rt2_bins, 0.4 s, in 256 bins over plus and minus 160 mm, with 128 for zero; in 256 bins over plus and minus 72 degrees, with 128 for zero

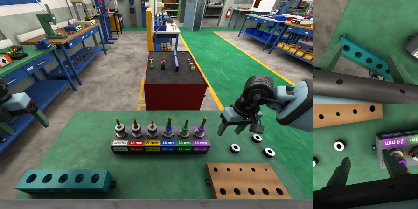R 389 -292 184, 1 1 -100, -10 100 1, 65. L 352 439 260, 1 1 -100, 35 -94 0, 90. Base. Head 0 42. Camera 93 0 599, 74 0 -67, 0 -100 0

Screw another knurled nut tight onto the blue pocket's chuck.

0 124 45 90 127 128 180 104 128 128 128 128 128 128 45 128 128 128 128 128
